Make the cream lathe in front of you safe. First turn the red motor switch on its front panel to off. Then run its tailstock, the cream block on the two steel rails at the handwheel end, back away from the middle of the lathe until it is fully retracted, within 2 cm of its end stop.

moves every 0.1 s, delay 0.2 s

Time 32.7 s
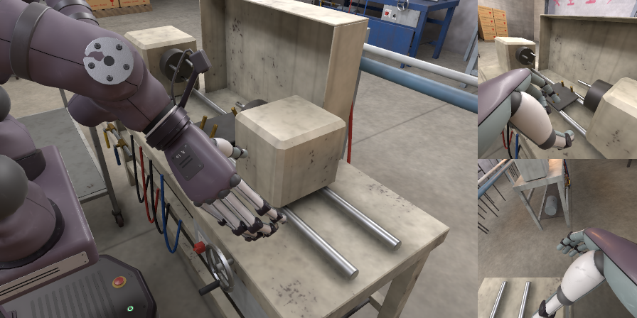C535 R506582352559568543536525410114t515476637i521609641m504609641r487610636l472611618e379506335 L459610450570568522514517402035t515493640i515423641m507465580r491468570l478468563e386517464

L490559464487481502500
L492561469488481503500
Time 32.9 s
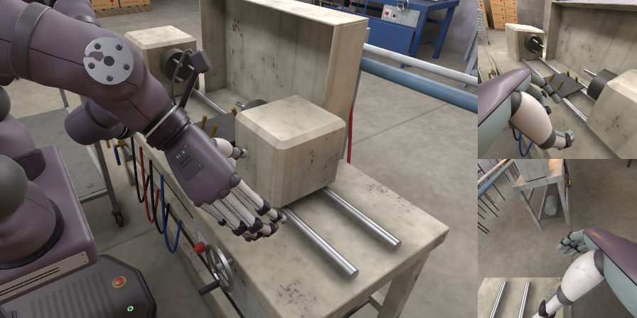C535 R506582352559568543536525410114t515476637i521609641m504609641r487610636l472611618e379506335 L457618442570568522523508403035t515493640i515423641m507465580r491468570l478468563e396522459

L493564474490481505500
L494565479491482505500
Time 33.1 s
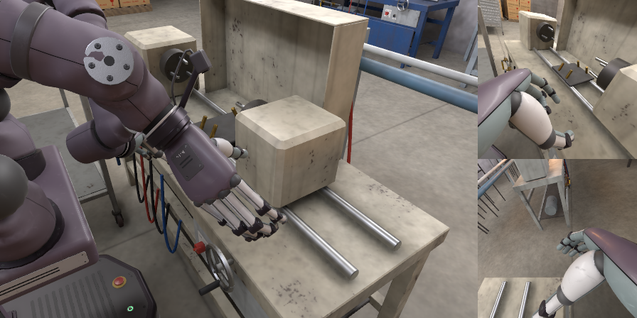C535 R506582352559568543536525410114t515476637i521609641m504609641r487610636l472611618e379506335 L456625437568569524531502405035t515493640i515423641m507465580r491468570l478468563e405529455

L495567484493483505500
L496568489494486504500
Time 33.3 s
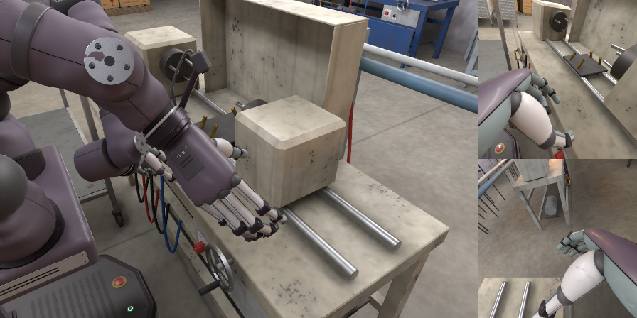C535 R506582352559568543536525410114t515476637i521609641m504609641r487610636l472611618e379506335 L454639431562573527544496410035t515493640i515423641m507465580r491468570l478468563e412537451

L497570493495490502500e526556489
L498570497496494499500
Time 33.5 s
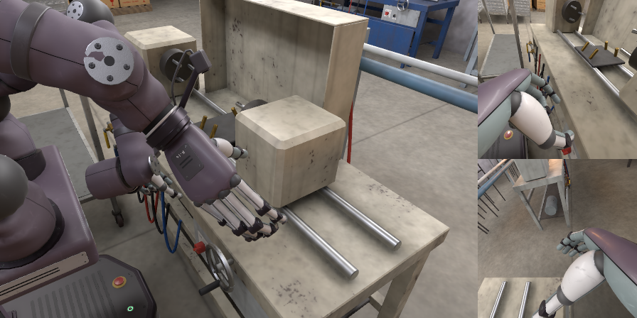C535 R506582352559568543536525410114t515476637i521609641m504609641r487610636l472611618e379506335 L453650428557576531553494416035t515493640i515423641m507465580r491468570l478468563e418546448

L499569501496498497500
L499566503497502494500
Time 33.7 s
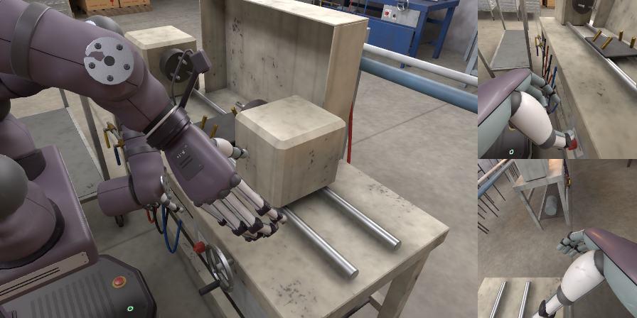C535 R506582352559568543536525410114t515476637i521609641m504609641r487610636l472611618e379506335 L453662427553578533559493420035t515493640i515423641m507465580r491468570l478468563e422555446

L499558505497505493500
L499549505498506493500
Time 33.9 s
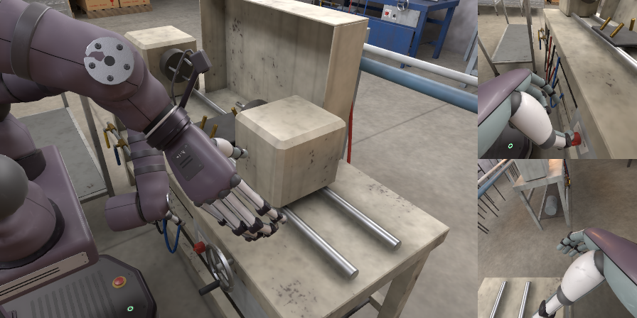C535 R506582352559568543536525410114t515476637i521609641m504609641r487610636l472611618e379506335 L453674427554578532561491421035t515493640i515423641m507465580r491468570l478468563e426564444

L499535505499506494500
L499524503499505496500
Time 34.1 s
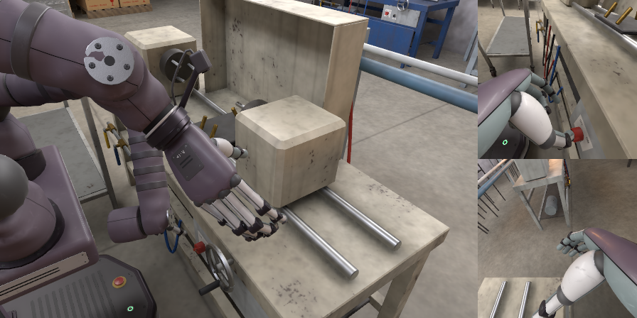C535 R506582352559568543536525410114t515476637i521609641m504609641r487610636l472611618e379506335 L453684427557576530559487420035t515493640i515423641m507465580r491468570l478468563e427571442

L499513502
hold
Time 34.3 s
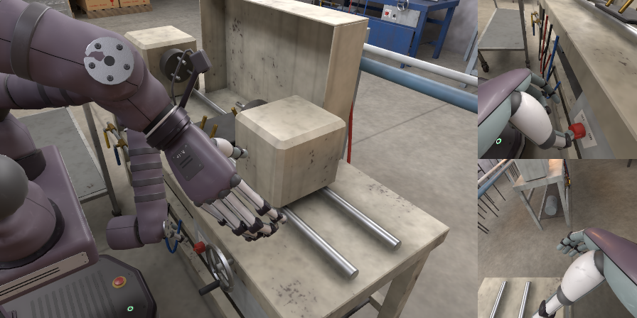C535 R506582352559568543536525410114t515476637i521609641m504609641r487610636l472611618e379506335 L453691428561574528556484418035t515493640i515423641m507465580r491468570l478468563e428576440

L499501500
hold
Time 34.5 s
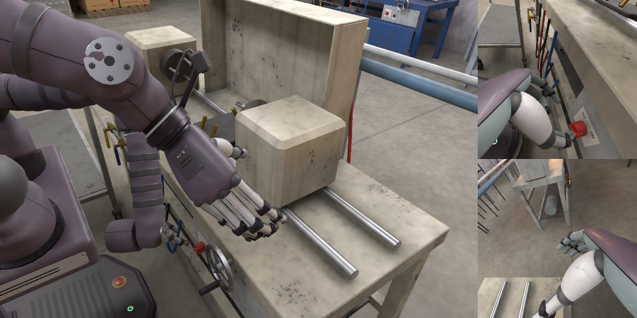C535 R506582352559568543536525410114t515476637i521609641m504609641r487610636l472611618e379506335 L453694428563573526554483417035t515493640i515423641m507465580r491468570l478468563e429577439

hold
hold
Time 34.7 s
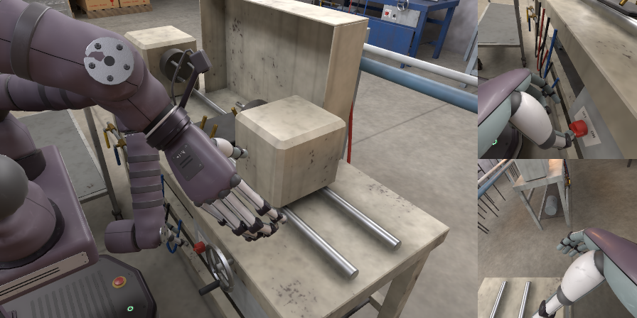C535 R506582352559568543536525410114t515476637i521609641m504609641r487610636l472611618e379506335 L453695428563573525553483417035t515493640i515423641m507465580r491468570l478468563e429578439

hold
L499498501
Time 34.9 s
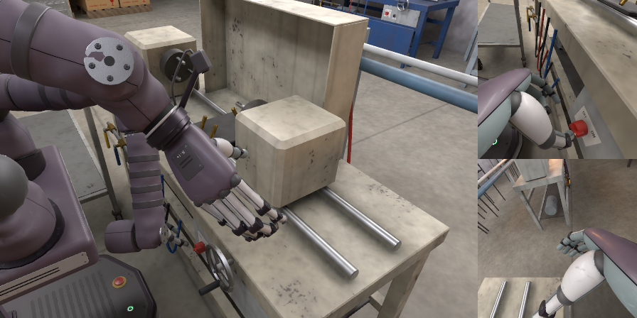C535 R506582352559568543536525410114t515476637i521609641m504609641r487610636l472611618e379506335 L453695428563573525553483417035t515493640i515423641m507465580r491468570l478468563e429578439

hold
hold
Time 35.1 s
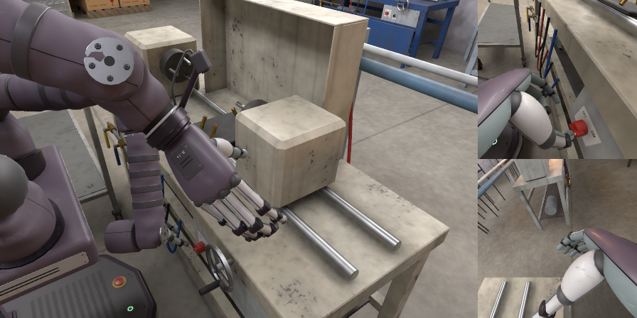C535 R506582352559568543536525410114t515476637i521609641m504609641r487610636l472611618e379506335 L453694428563573525553483417035t515493640i515423641m507465580r491468570l478468563e429578439

L499499500
hold
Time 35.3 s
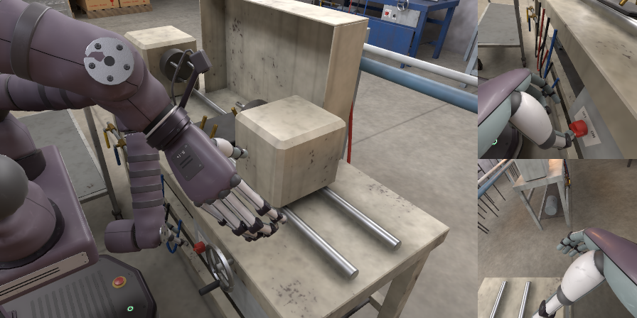C535 R506582352559568543536525410114t515476637i521609641m504609641r487610636l472611618e379506335 L453694428563573525553483417035t515493640i515423641m507465580r491468570l478468563e429577439

hold
hold
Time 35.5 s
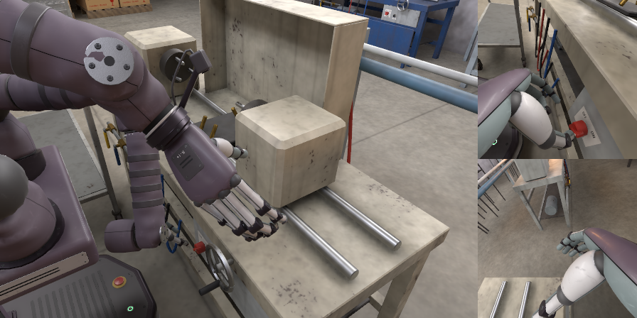C535 R506582352559568543536525410114t515476637i521609641m504609641r487610636l472611618e379506335 L453694428563573525553483417035t515493640i515423641m507465580r491468570l478468563e429577439

hold
hold
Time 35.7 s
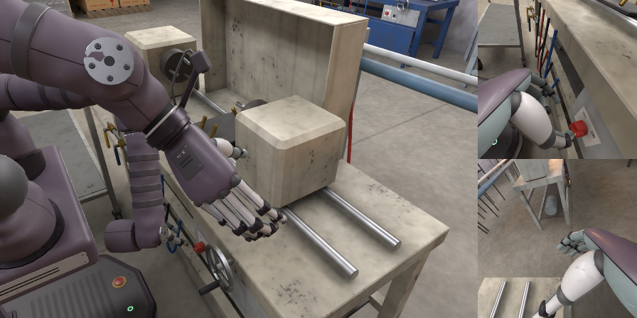C535 R506582352559568543536525410114t515476637i521609641m504609641r487610636l472611618e379506335 L453694428563573525553483417035t515493640i515423641m507465580r491468570l478468563e429577439

hold
hold
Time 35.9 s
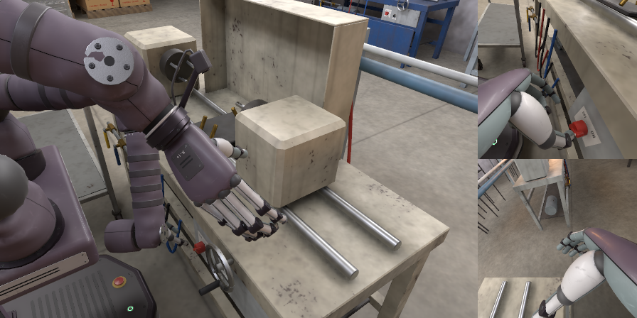C535 R506582352559568543536525410114t515476637i521609641m504609641r487610636l472611618e379506335 L453694428563573525553483417035t515493640i515423641m507465580r491468570l478468563e429577439

hold
hold
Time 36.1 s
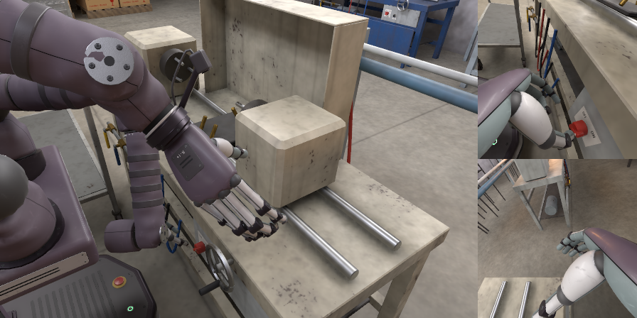C535 R506582352559568543536525410114t515476637i521609641m504609641r487610636l472611618e379506335 L453694428563573525553483417035t515493640i515423641m507465580r491468570l478468563e429577439

hold
hold
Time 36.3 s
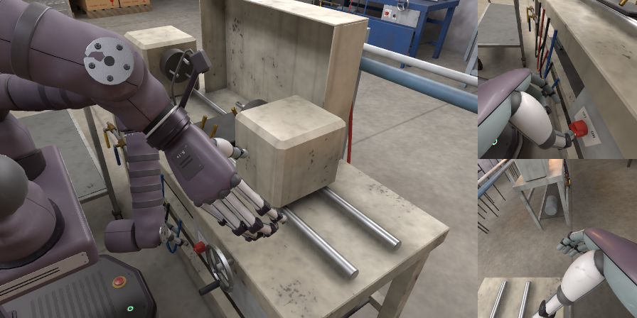C535 R506582352559568543536525410114t515476637i521609641m504609641r487610636l472611618e379506335 L453694428563573525553483417035t515493640i515423641m507465580r491468570l478468563e429577439

hold
hold
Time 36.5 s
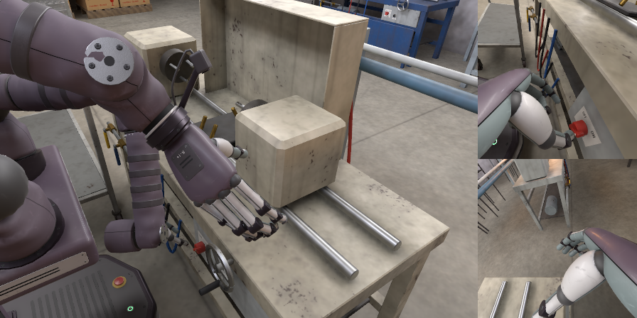C535 R506582352559568543536525410114t515476637i521609641m504609641r487610636l472611618e379506335 L453694428563573525553483417035t515493640i515423641m507465580r491468570l478468563e429577439

hold
hold
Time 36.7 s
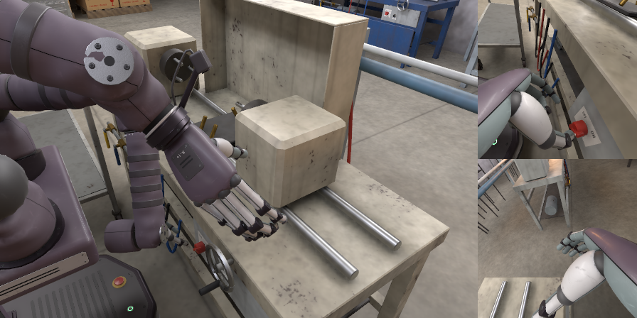C535 R506582352559568543536525410114t515476637i521609641m504609641r487610636l472611618e379506335 L453694428563573525553483417035t515493640i515423641m507465580r491468570l478468563e429577439

hold
hold
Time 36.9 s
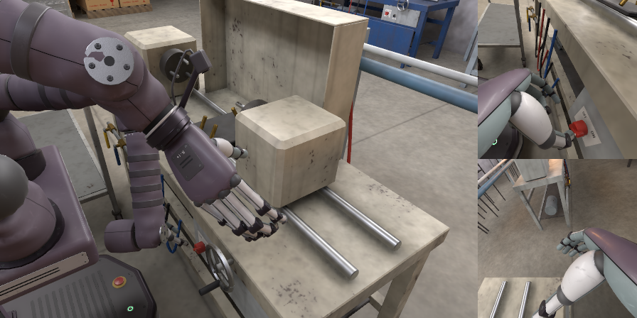C535 R506582352559568543536525410114t515476637i521609641m504609641r487610636l472611618e379506335 L453694428563573525553483417035t515493640i515423641m507465580r491468570l478468563e429577439

hold
hold
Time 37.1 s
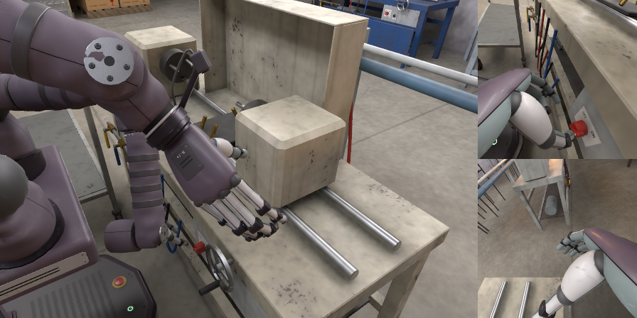C535 R506582352559568543536525410114t515476637i521609641m504609641r487610636l472611618e379506335 L453694428563573525553483417035t515493640i515423641m507465580r491468570l478468563e429577439

hold
hold
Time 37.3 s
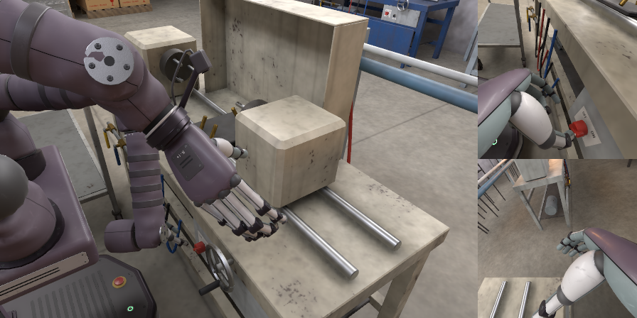C535 R506582352559568543536525410114t515476637i521609641m504609641r487610636l472611618e379506335 L453694428563573525553483417035t515493640i515423641m507465580r491468570l478468563e429577439

hold
hold
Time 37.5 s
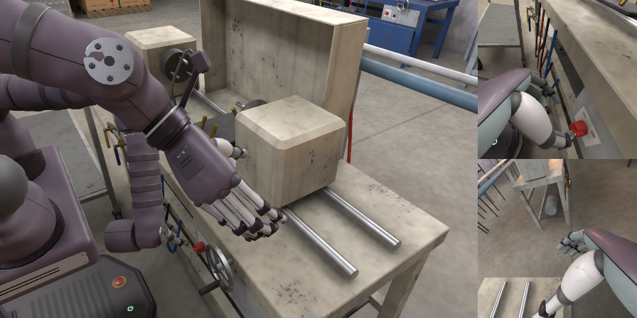C535 R506582352559568543536525410114t515476637i521609641m504609641r487610636l472611618e379506335 L453694428563573525553483417035t515493640i515423641m507465580r491468570l478468563e429577439

hold
hold
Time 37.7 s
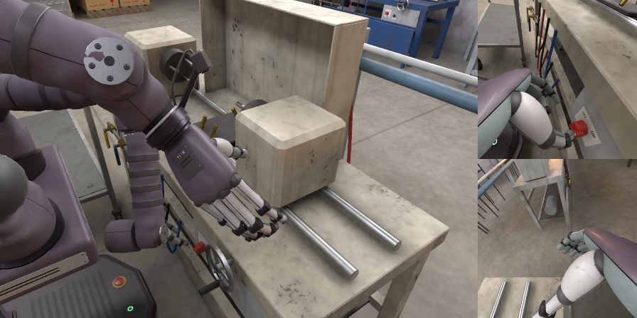C535 R506582352559568543536525410114t515476637i521609641m504609641r487610636l472611618e379506335 L453694428563573525553483417035t515493640i515423641m507465580r491468570l478468563e429577439

hold
hold
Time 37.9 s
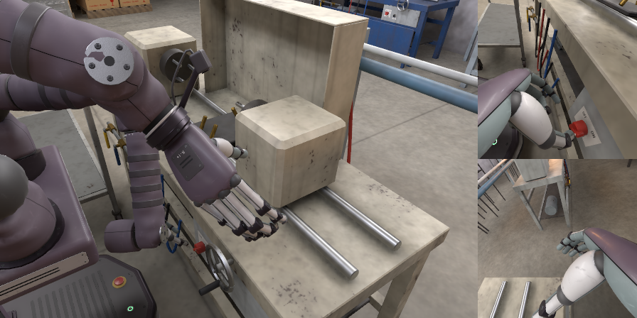C535 R506582352559568543536525410114t515476637i521609641m504609641r487610636l472611618e379506335 L453694428563573525553483417035t515493640i515423641m507465580r491468570l478468563e429577439

hold
hold
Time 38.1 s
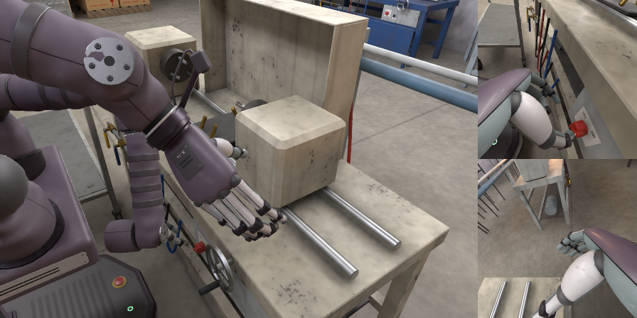C535 R506582352559568543536525410114t515476637i521609641m504609641r487610636l472611618e379506335 L453694428563573525553483417035t515493640i515423641m507465580r491468570l478468563e429577439

hold
hold
